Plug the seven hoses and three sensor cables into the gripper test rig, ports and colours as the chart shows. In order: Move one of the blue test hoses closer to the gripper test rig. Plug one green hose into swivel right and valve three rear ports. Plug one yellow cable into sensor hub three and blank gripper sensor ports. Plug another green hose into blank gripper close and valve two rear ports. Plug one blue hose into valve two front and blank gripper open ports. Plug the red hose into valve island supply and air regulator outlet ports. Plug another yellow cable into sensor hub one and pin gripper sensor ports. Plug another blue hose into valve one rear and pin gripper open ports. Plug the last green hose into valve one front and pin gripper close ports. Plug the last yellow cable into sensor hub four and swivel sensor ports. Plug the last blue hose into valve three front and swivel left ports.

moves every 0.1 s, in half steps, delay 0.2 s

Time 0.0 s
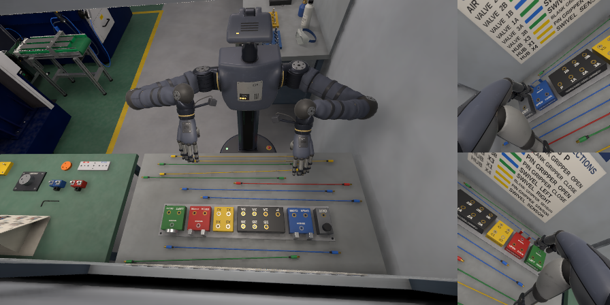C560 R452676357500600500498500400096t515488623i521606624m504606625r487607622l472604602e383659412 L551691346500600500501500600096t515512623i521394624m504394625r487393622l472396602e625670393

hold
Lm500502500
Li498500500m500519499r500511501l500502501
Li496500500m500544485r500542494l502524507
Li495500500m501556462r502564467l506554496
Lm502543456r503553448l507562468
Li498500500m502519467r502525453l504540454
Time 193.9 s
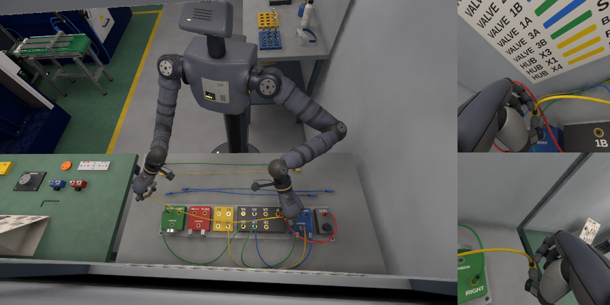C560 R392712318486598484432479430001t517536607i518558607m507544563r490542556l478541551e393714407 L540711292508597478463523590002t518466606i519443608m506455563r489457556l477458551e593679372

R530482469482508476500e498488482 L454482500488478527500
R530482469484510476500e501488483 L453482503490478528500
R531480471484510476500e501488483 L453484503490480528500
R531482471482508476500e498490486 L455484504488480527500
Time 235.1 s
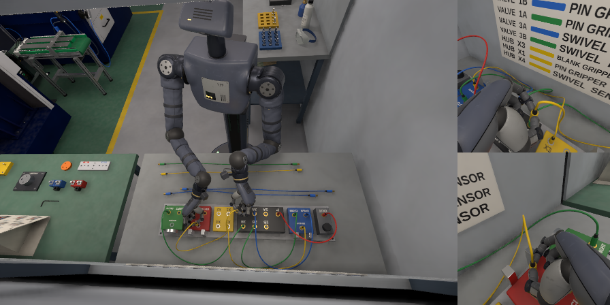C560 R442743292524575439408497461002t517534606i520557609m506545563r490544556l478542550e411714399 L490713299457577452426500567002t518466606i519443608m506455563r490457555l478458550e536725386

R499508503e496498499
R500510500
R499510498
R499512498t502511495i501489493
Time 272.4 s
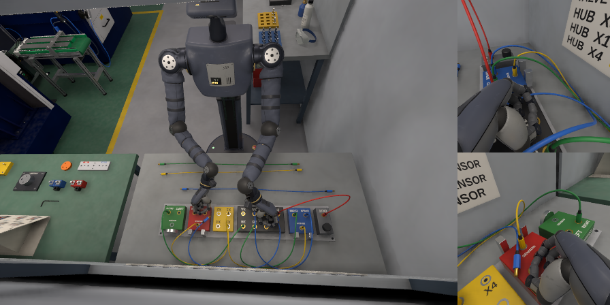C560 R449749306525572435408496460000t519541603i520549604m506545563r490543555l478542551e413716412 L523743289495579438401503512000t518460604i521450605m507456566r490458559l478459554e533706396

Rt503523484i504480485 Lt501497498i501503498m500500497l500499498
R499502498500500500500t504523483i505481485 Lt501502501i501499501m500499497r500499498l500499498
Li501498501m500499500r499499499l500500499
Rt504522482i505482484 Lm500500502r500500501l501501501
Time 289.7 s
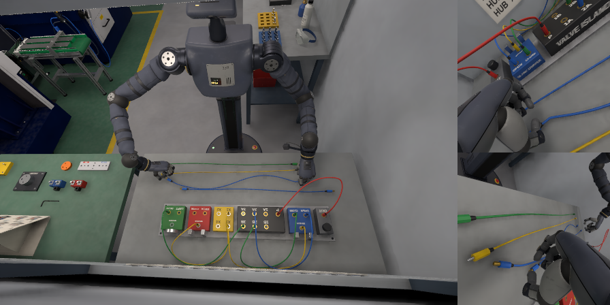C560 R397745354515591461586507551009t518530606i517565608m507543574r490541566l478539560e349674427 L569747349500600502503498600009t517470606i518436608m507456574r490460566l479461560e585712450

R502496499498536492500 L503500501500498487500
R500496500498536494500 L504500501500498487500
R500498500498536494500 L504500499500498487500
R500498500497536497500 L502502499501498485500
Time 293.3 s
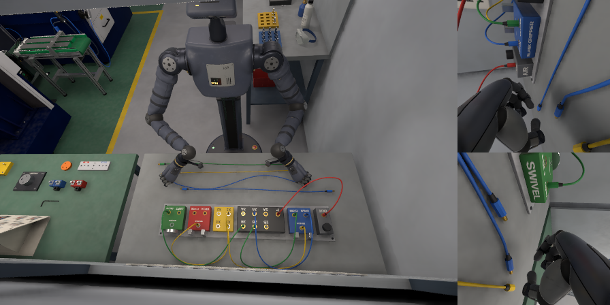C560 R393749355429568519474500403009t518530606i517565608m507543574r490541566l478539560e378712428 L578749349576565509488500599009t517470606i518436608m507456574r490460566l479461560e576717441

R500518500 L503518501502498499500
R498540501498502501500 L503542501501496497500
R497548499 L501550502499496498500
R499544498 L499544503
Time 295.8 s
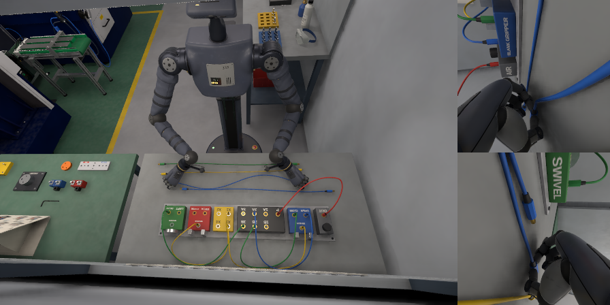C560 R393761355429568519474499404001t517534606i519558607m507543568r490540561l479539555e382715430 L579761350576564512485500599001t518466606i519442607m507456568r490460561l479461555e572720441

R500488500t503519488i504483489l500501498 L500486500t501489494i502511493m500500497l500499498
R500464500t503520488i504482489m500501498r499501498 L496468501t501487493i499513492m500499498r500499498
R500442500496502495500t502517490i503484491l500501499e481486493 L494442502495498506500t501489494i500511493m500499498l500499499
R504432501489508487500t501513493i502488494m500501498l500501499e480486496 L487432506490494516500t501492496i499508495l500499499e513494500
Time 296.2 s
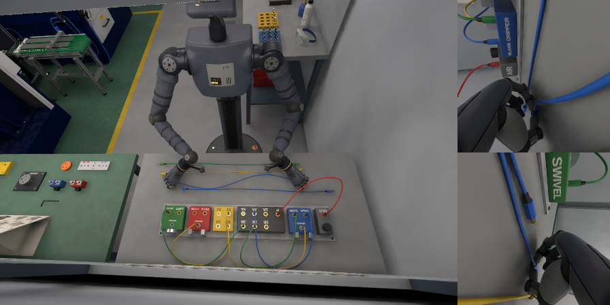C560 R393760355430568519474500404001t518534606i518558607m507543564r490541557l479540552e381715430 L579760350576564512485500599001t517466606i520443608m507456564r490459557l478459552e572719441

R507428502483512480500t501510495i501492496m500501498r500501499l500501499 L480430510486488523500r499499499e507496502
R509430501481512474500m500501499 L476430510483486526500t502492496
R509434501479514473500r500501499 L476432510481486527500r499499499
R509436501479514473500r500501500 L475432512481486527500
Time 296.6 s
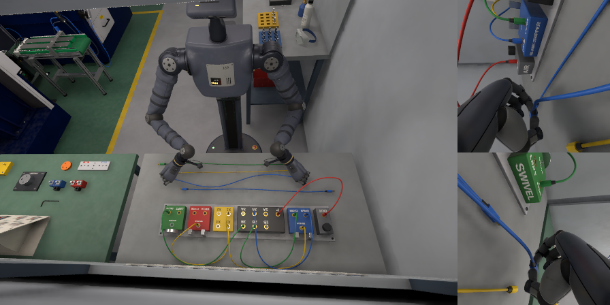C560 R394746355437576517469495405002t517534607i518557608m507545562r490542556l478542551e378712429 L576747351568573511480505598002t517466606i518442608m507455563r490458556l478458551e574718441

R509434501479514475500t502510494i502491495 L475434512482484529500r500499500
R508434499479514475500i502492496 L475436512482484529500
R510436499479514473500 L476436512482486529500
R510436499479514473500 L476436510482486529500
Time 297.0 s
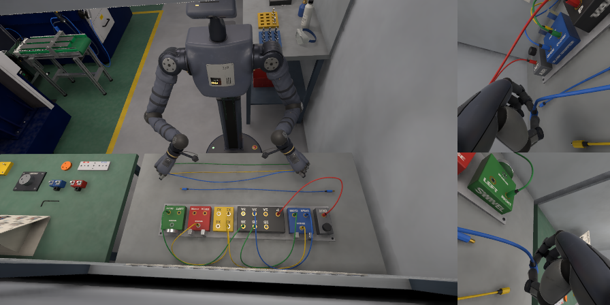C560 R397734355453588510459488410002t517534607i518557608m507545562r490543556l478542551e376712431 L570734353552585506469512594002t518466606i518442608m507455563r489457556l478458551e571720442

R511438494479514473500e509500489 L475438502481486527500t500492496
R513442488479512473500e513500481 L476442491483486526500
R512446479479512475500 L476446476484486528500
R513450469479514475500 L476450464482486529500
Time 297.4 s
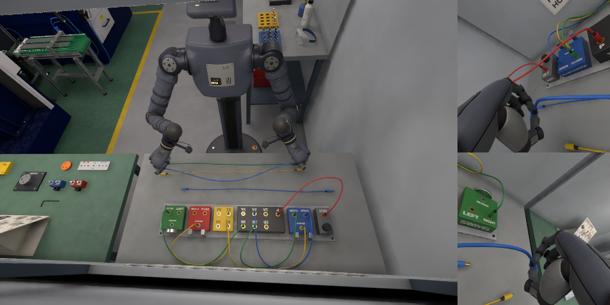C560 R400718354476597497445483418002t518534606i520557608m507545562r490543556l478542551e378713429 L563718355529596496454518587002t518466606i518442608m507455563r490457556l478458551e565722438

R515452462479514473500 L477452453482484529500
R518452458479514473500 L477454448482484529500
R518454458479514473500 L477454447482486529500e463484443
R516454457479514473500 L476456445479486528500e475480447
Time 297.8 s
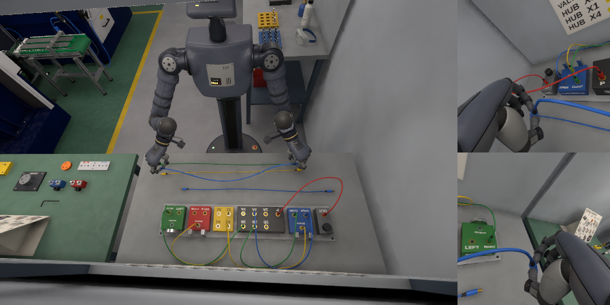C560 R404708348492598484435483426002t518534606i520557608m507545562r490543556l478542551e384714424 L558708348511598486442518580002t518466606i518442608m507455563r490457556l478458551e555722426

R517456455477514474500 L475456443479486528500e489478451
R518458452478512476500 L474456439480486529500e491474452
R519462440479512475500 L475462428481486527500e494472454
R518470425479514475500 L474472418481486527500e502468455
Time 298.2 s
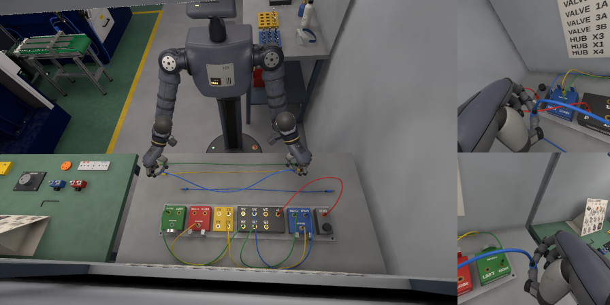C560 R408698338510594468424487436002t518534606i520557608m507545562r490543556l478542551e393713416 L551698335492596472430514570002t518466606i518442608m507455563r490457556l478458551e549718413

R516482411480512477500t502511494i501490495 L474482405483488524500t501489495i502510494e506468458
R515492401483510480500t502513493i501489494e526478462 L476492398486490521500t501487493i503512492e506466458
R518502400484508484500t502515491i501487492e507470464 L476502398487490519500t501485492i503514491e499468463
R522512405485508486500t502517490i502485491e493468466 L475512401486490517500t502483491i504516490e495470466
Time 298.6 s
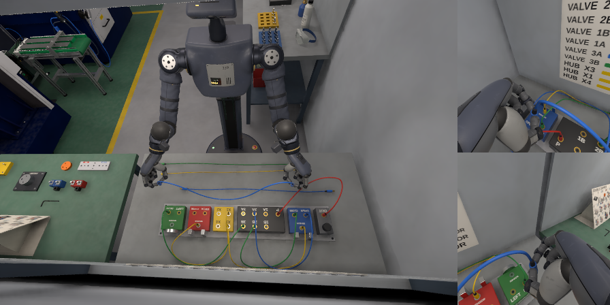C560 R413690323523585453416493446002t518534606i520557608m507545562r490543556l478542551e401711408 L545690318476588458421508560002t518466606i518442608m507455563r490457556l478458551e549711403

R532534429488508487500t503519488i502483489e503484482 L475534416487486512500t502482489i504517488e491480478
R550560461491508490500t503520488i500482488e507504502 L477560436490480507500t502481489i504518488e491492492
R563578495492508496500e510520520 L479578461493476504500e500500500
R565584519496506499500t504520487e502526527 L483584480496476501500e498508507
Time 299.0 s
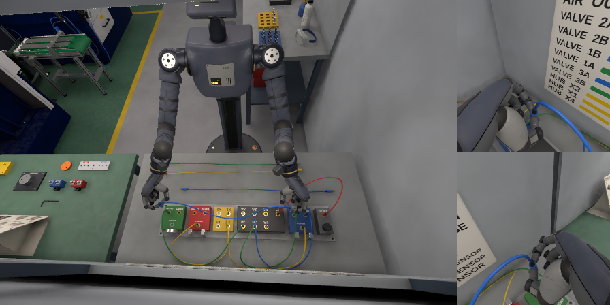C560 R419692299530575441412499452002t517535606i520557608m507545562r490543556l478542551e403705401 L539693293469579447414501552002t518466606i518442608m507455563r490457556l478458551e548704395

R562586529498504501500t503517489i503484490e503528528 L486586494497478499500t502482489i504517488e497510509
R555588529498504501500t503513492i502488493r500500499e500522525 L479586500497478499500t501486492i503514491e496508508
R548586527498504501500t502509494i501492495e503520524 L478582505497478499500t501491495i502510494m500499499r500499499e493506504
R537582524e512522525 L478576511499478498500t501492496i502508495e481510506
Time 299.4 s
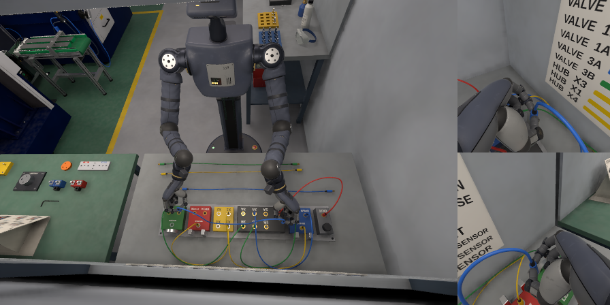C560 R432710301528572437410498457002t518535607i519558609m507545562r490543556l478542551e404710405 L535710287478576439407501536002t518466606i518443608m507455563r490457556l478458551e547705396

R533580523500502500500e519524527 L478572517499478498500e469514508
R528580523498504501500e521522527 L478570522497478499500t500492496m500500501
R518556515e514514519 L482548516498484501500
R508522506 L492518507500494500500
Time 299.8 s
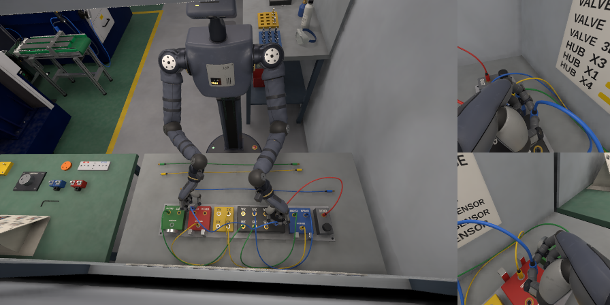C560 R442729306526572436409497459002t519534606i518557608m507545562r490543555l478542551e406715411 L530728289490576436402503519002t518466606i519443608m507454562r490456555l478458551e543707397

Rt501510495 Li501509495r500501500
L500500500
Rr500500501
hold
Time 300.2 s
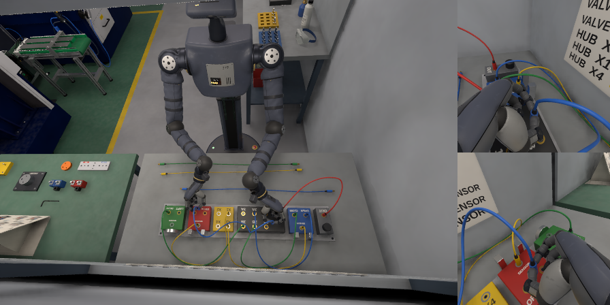C560 R444736308525571435408497461002t519534606i518557608m507545562r490543555l478542551e408717414 L528734291494575434401503512002t517466606i519442608m507454563r490456555l478458551e540708398

hold
R498498501
hold
hold
R517518493500502500500 L481514493
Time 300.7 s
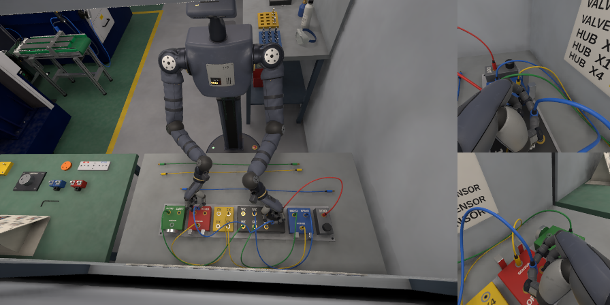C560 R444736308526571435408497460002t519534606i518557608m507545562r490543556l478542551e408717414 L528734291494575435401503512002t517466606i519443608m507454563r490457556l478458551e540708398

R533532485 L465530488
R527532487 L472532490
R513526494 L487524494
R504514501 L496512499
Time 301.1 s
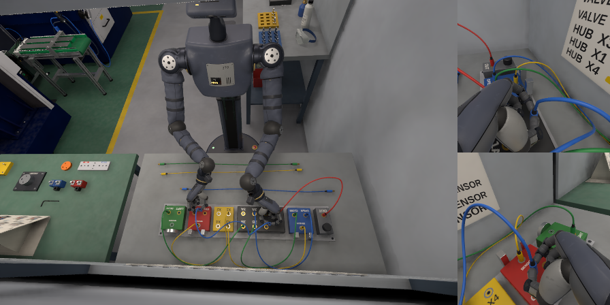C560 R447740306525572435408497461002t519534606i518557608m507545562r490543556l478542551e412716412 L524737289494575435401503512002t517466606i519443608m507454563r490457556l478458551e536708397

hold
hold
hold
hold
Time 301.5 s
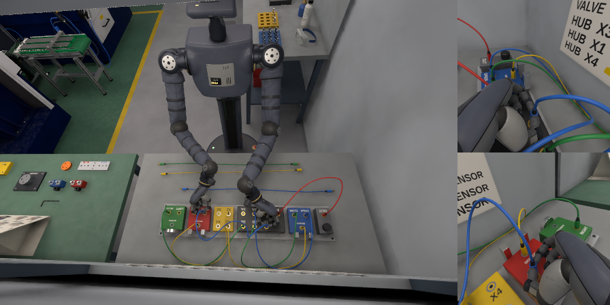C560 R449743305525572435408497461002t519534606i518557608m507545562r490543556l478542551e414717412 L523741289494575435401503512002t517466606i519443608m507454563r490457556l478458551e534707397

hold
hold
R501500502 L500502500
R501504502 L500504500
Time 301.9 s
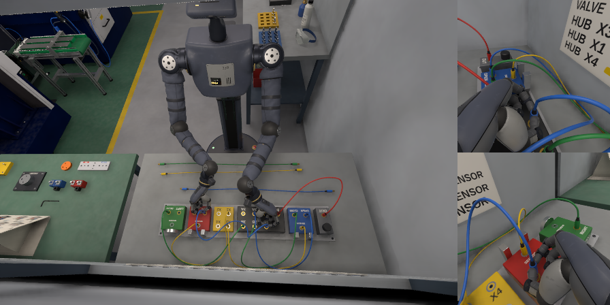C560 R449743305525572435408497461002t519534606i518557608m507545562r490543556l478542551e414717412 L523741289494575435401503512002t517466606i519443608m507454563r490457556l478458551e534707397

R500506500 L499506498
R500506500 L500506500
R500506500 L501506502t501491496i502510494
R500508500t500510495 L501510502t501492497i501509495
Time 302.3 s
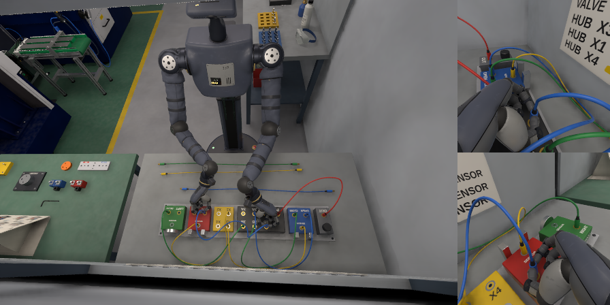C560 R449744306525571435408497461002t519534606i518557608m507545562r490543556l478542551e414717413 L523742288494575435401503512002t517466606i519443608m507454563r490457556l478458551e534707397

R502510499t500511494i502491495 L500512500t501490495i502510493
R502512499 L502516499t501488494i502512492
R501510497503500501500t500513493i502489494 Lt501486493i503514491
R501508497t500515492i502487493 L501512497t501484492i502515491
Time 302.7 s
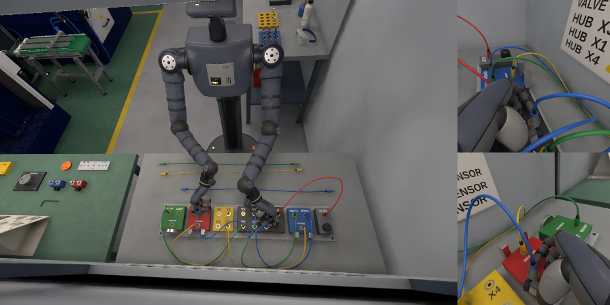C560 R449745306525571434408497461002t519534606i518558608m507545562r490543556l478542551e415717413 L523742289494575434401503512002t518466606i519443607m507454563r490457556l478458551e533707397

Rt500516491i503485492 Lt501482490i500516489
Rt501518489i503484490 Lt502481489i503517488
Rt501520488i501482488
hold
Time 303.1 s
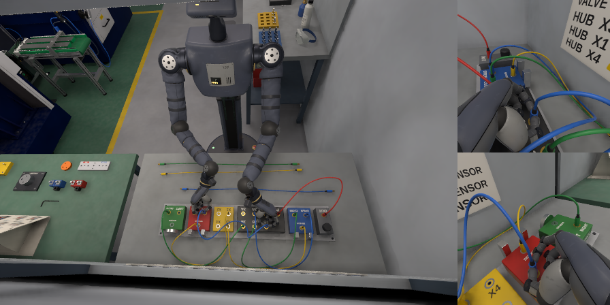C560 R449745306525572435408497461002t518534606i520557608m507545562r490543556l478542551e415717413 L523743289494575434401503512002t518466606i519443607m507454563r490457556l478458551e533707397

hold
hold
hold
hold
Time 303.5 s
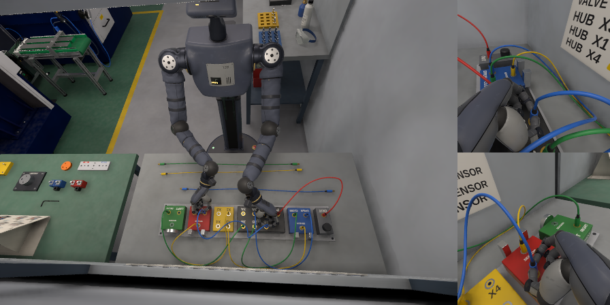C560 R449745306525572435408497461002t518534606i519557608m507545562r490543556l478542551e415717413 L523743289494575434401503512003t518466606i519443607m507454563r490457556l478458551e533707397

hold
R499518496 L499516498
R497526497t503524484i504478484 L501524497t503477485i505521485
R496526495t503525483i504477483 L501528497t502475484i505522484
R496526495 L503528495
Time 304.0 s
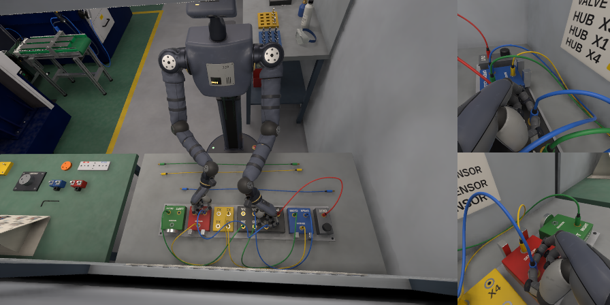C560 R449746305525571435408497461002t518534606i519557608m507545562r490543556l478542551e415717413 L523744289494575434401503512003t519466606i519443607m507454563r490457556l478458551e533707397

R499526496i505477482 L503528495
R499528498 L501530497
R499528498 L502530499
R499530498 L500532500t502475483
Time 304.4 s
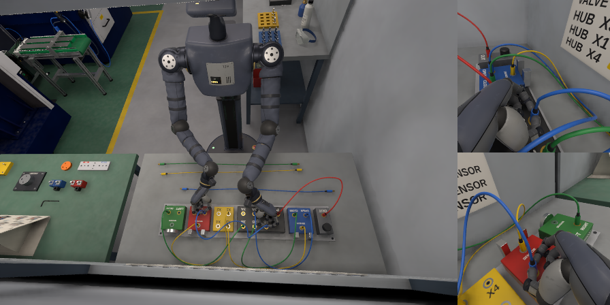C560 R449747306525571434408496461002t520535606i519558608m507545562r490543556l478542551e415717413 L523744289494574433401503512002t520466606i519443607m507454563r490457556l478458551e533707396

R499530498 L501526496
R499532496 L501528496
hold
hold
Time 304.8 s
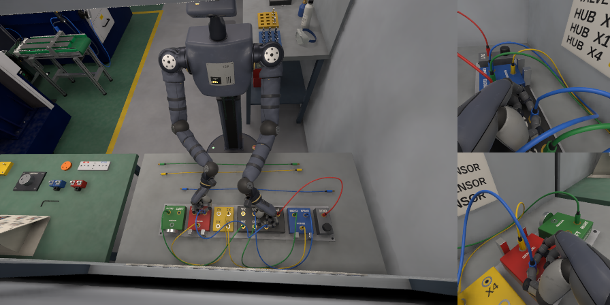C560 R449748306525571434408496461002t520535606i519557608m507545562r490543556l478542551e415717413 L523745289494574433401503512002t520466606i519443607m507454563r490457556l478458551e533707397

hold
R499512498e493500498 L501514497
R500502500 L500502500
R500496500 L500498500
R500494500 L500494500
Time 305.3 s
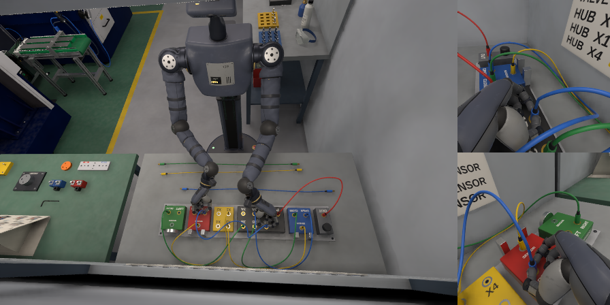C560 R449748306525571434408496461002t520535606i518557608m507545562r490543556l478542551e415717413 L523745289494575434401503512002t520466606i519443607m507454563r490457556l478458551e533707397

R500494500t501524483i505478483
Lt501478484i504520485
R500494500t502525482i506477482 Lt501475482i505522483
hold
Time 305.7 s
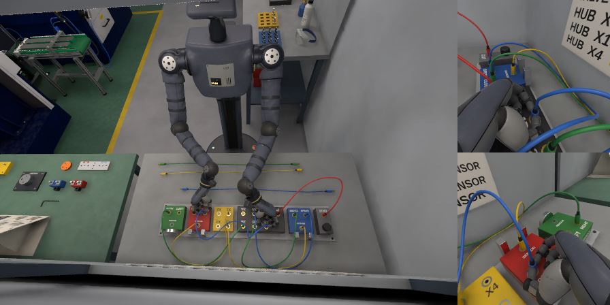C560 R449748306524572435408497461002t520535607i518557608m507545562r490543556l478542551e415717413 L523745289494576435401503512002t520466607i519443608m507454563r490457556l478458551e533708397

hold
R500504500 L500504500
R500510500500500500500t501520487i504481486 L500512500t501481487i504518487
Rt500507496i501493496 Lt500493496i501507496
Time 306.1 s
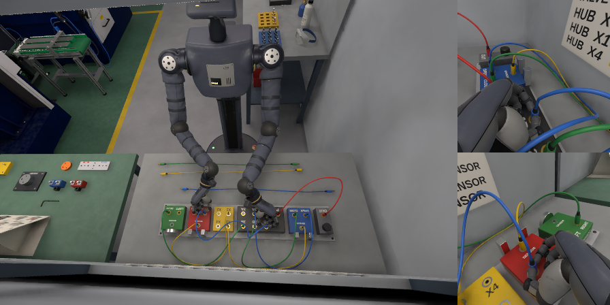C560 R449748306524572435408497461002t520535607i518557609m507545562r490543556l478542551e415717413 L523745289494576435401503512002t519466607i519443608m507454563r490457556l478458551e533708397

R500506500t500499500i500501500 L500508500t500501500i500499500
R500504500t500498500i500502500 L500504500t500502500i500498500
R500502500t500496500i499504500 L501502502t500504501i500497501
R499496503t500495500i499504500 L501498504t500505501i499496500
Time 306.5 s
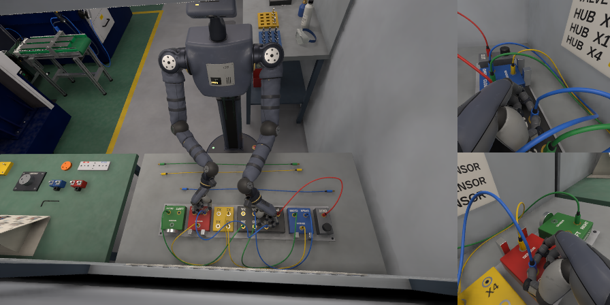C560 R449748306524572435408496461002t520534606i518558608m507545562r490543556l478542551e415717413 L523745289494575434401503512002t519466606i518442608m507454563r490457556l478458551e533708397

R496490508t499494501i499506500m500499505r500498503l500498504 L501492508t499505500i499494500m500501505r500502504l500502504
R493482517t498498500m500499506r500497504l500499503 L501482516t498502499m500501506r500501503l500501503
R491474524i500502500m500498508r500498506l501498506 L503474524i500498500m500500506r500502507l501502506
R489464531i500500499m499499507l501499503 L504462532t499499500m499500506r500501504e524514517
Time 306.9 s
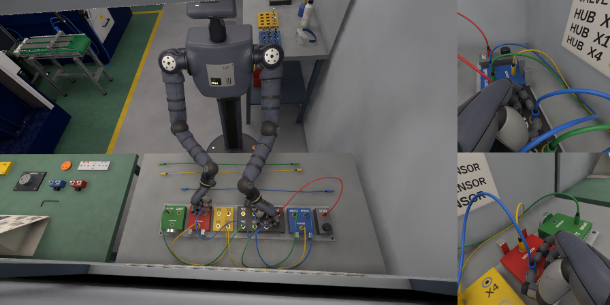C560 R449747306524572435408497461009t520530607i518562608m507545562r490543556l478542551e414717413 L523745289494575435401503512009t519470607i518439608m507454563r490457556l478458551e533708398

R487458540l500500502 L504456539t500499500m499501505l500500503e527514519
R483450545m500500504r500500502l500500502 L504448545m500501504r500500502l500500502e526516521
R482446548503500503500r500500502 L504444551501502497500r500500502
R479434540508494512500r500500502e466492498 L507444554509508489500r500500502
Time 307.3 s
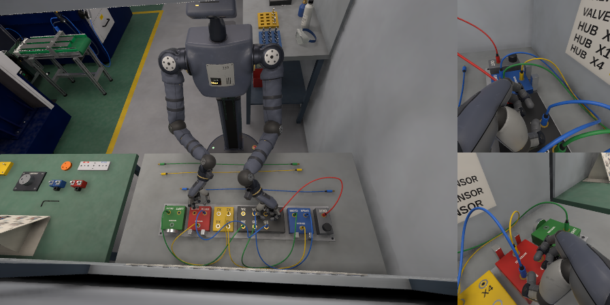C560 R447740312524572435408497461010t518529607i518565608m506543571r490540562l479539556e410719417 L523738295494575434401503512011t518471607i518436608m506455571r490460562l479461557e538712402

R476428531515488520500r500500502l500500502e462480481 L514450558517516482500m500500501r500500502l501500501
R473432527518484524500r500500502e465476476 L515454560519522479500r500500502l501500501
R471444528519484526500 L516456558520522477500
R468458531519484526500l501500501 L518460557520522477500
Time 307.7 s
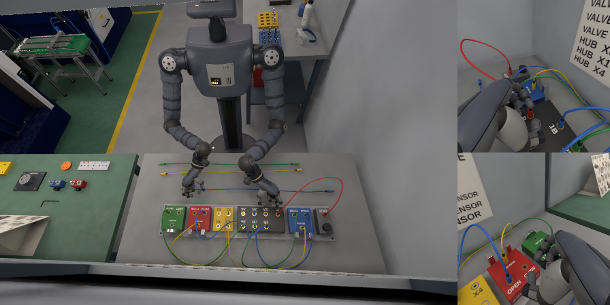C560 R441725322521578441410491457010t518529606i518565608m507543574r490540565l478539558e402718418 L525724309496580440402509519010t518471606i518436608m507456574r490460565l478461558e545714406

R465472534519484526500 L520466557521522479500
R462488537518484524500 L524478555521522479500e552490511
R458502539518484524500 L529488552520520477500e555488514
R456510539519484526500 L535498550520520477500
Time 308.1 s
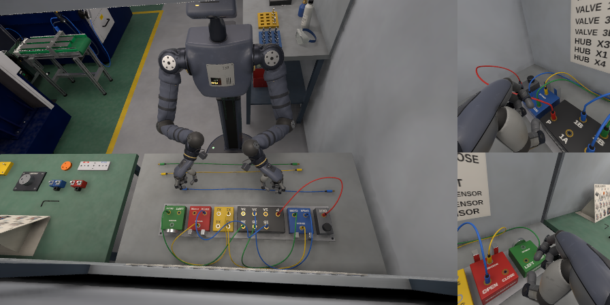C560 R435716329513587453418483446010t518529606i518565608m507543574r490540566l479539560e394713415 L529717321500587451409520535010t518471606i518436608m506456574r490460566l479461559e555714409

R456514541519484526500 L537506549521522479500
R455516542518484524500 L539510549521522479500
R455516542518484524500e446478521 L539510549520522477500
R455516542519486526500 L539512549520522477500
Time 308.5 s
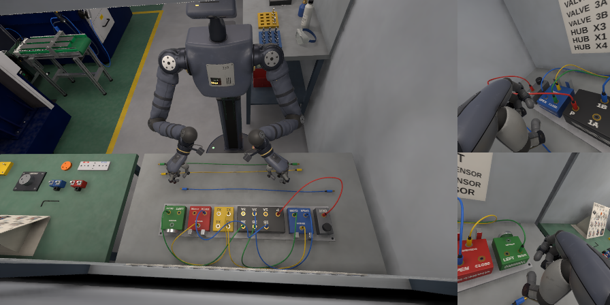C560 R424718339499595468431476432010t518529606i518565608m507543574r490540566l479539560e384710418 L537715334509593465422528555010t518471606i518436608m506456574r490460566l479461559e568711414

R455516542519486526500 L538512547521520479500
R456518541518484524500 L538510547521520479500e556470532
R456518541518484524500 L539510549519520479500e559466534
R455518542519484526500 L539510549519522479500
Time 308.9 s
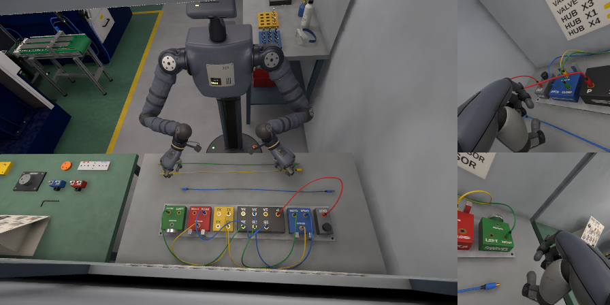C560 R413721349483597480444474421010t518529606i518565608m507543574r490540566l479539560e372706424 L546718345521595477438531572010t518471606i518436608m506456574r490460566l479461559e580708422

R455518542519484526500 L537512549521522479500
R456518541518484524500 L536514547520520477500
R457518543518484524500 L535518545520520477500
R455520542518486524500 L532526542521522479500
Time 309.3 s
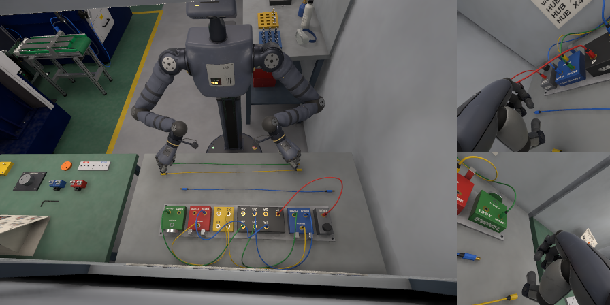C560 R402725359467594490460476412010t518529606i518565608m507543574r490540566l479539560e363700431 L555720357534593487456528585010t518471606i518436608m506456574r490460566l479461559e593700430

R456524541518486524500 L529534537519522479500
R458530541519484526500 L525546532519520479500
R460538538519484526500 L521558527521520479500
R463548535516484524500 L517566522521522479500
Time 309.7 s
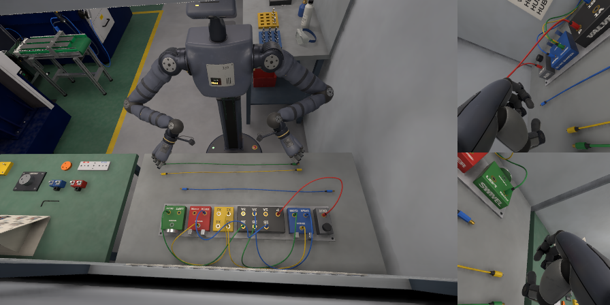C560 R392730369451587498474483405010t518529606i518565608m507543574r490540566l479539560e355693438 L563726366548588493475521595010t518471606i518436608m506456574r490460566l479461559e602691438

R465558534516484524500 L514572519519522479500
R466564532518484524500e492490515 L515574520518522477500
R469564529517486522500e497496509 L514568519519520479500
R483540518511492513500 L508542512511512488500
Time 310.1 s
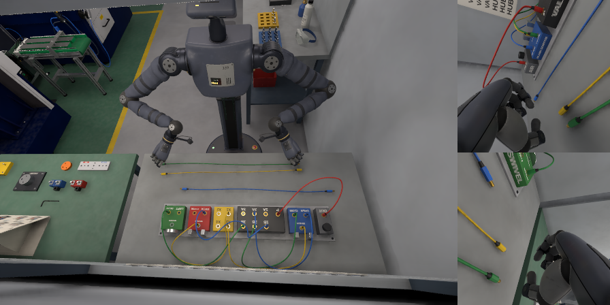C560 R383740377435576502489493401010t518529606i518565608m507543574r490540566l479539560e350689444 L568740372561579497493509599010t518471606i518436608m506456574r490460566l479461559e603689442

R495514506
hold
R500498500500500500500
R500502500 L502504499
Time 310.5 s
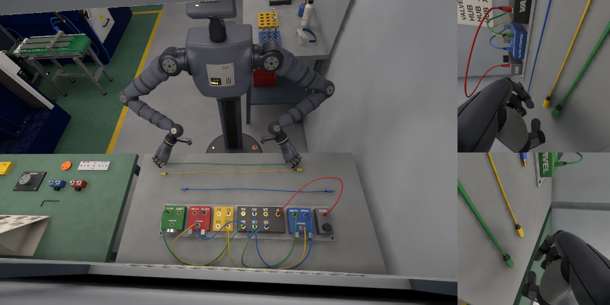C560 R378748381427568503496500400010t518529606i518565608m507543574r490540566l479539560e350689445 L570749374568573497504500600010t518471606i518436608m506456574r490460566l479461559e603691443

R502524499500496500500 L504524499
R504546501500490500500 L506544498500498500500
R504550501500490500500 L506548498e491514497
R502542499 L504540499
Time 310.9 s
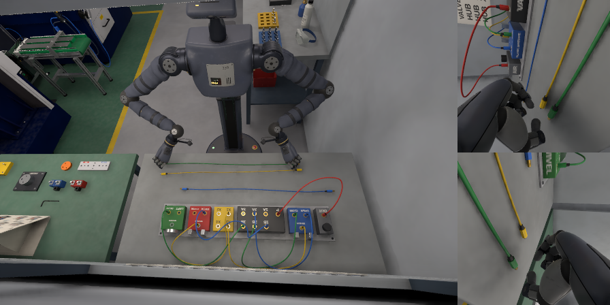C560 R379752381427568501499500400010t518529606i518565608m507543574r490540566l479539560e350690446 L570753374568573498503500600010t518471606i518436608m506456574r490460566l479461559e603691443

R502530499499498498500 L502528499
R500520500 L501520502501500502500
hold
R500502500 L498502501
